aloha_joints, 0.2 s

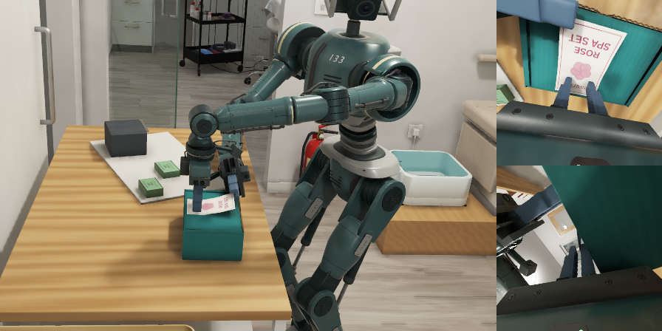R joints 50 -5 -70 63 -34 5 4, 533 261 960, 41 91 0, -23 10 -97, 8. L joints 96 24 -109 45 -74 81 -5, 630 257 948, 1 -2 -100, 41 91 -1, 28. Torso joints 395. Base. Camera 1203 1447 1639, -47 -79 -40, -87 48 8
[1.670, 0.423, -1.903, 0.789, -1.285, 1.413, -0.091, 0.25, 0.875, -0.084, -1.229, 1.100, -0.600, 0.083, 0.064, 0.07, 0.395, 0.000, 0.000, 0.000]

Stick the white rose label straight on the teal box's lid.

[1.660, 0.413, -1.904, 0.768, -1.283, 1.416, -0.101, 0.25, 0.919, -0.025, -1.312, 1.232, -0.564, -0.019, 0.111, 0.14, 0.395, 0.000, 0.000, 0.000]
